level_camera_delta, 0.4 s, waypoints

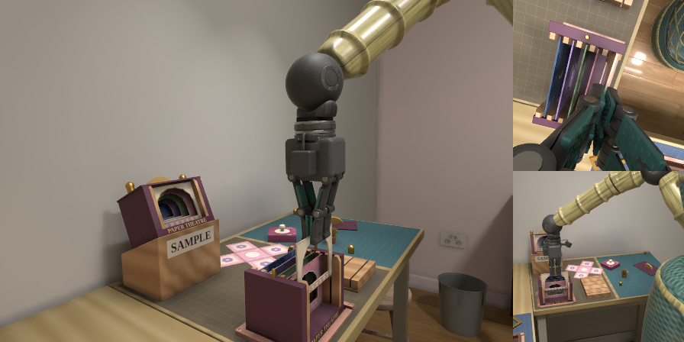R 92 151 497, 1 100 0, 80 0 -60, 1. Camera 317, 0 11 99, 100 3 0

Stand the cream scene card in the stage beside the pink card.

R500551500500500500499
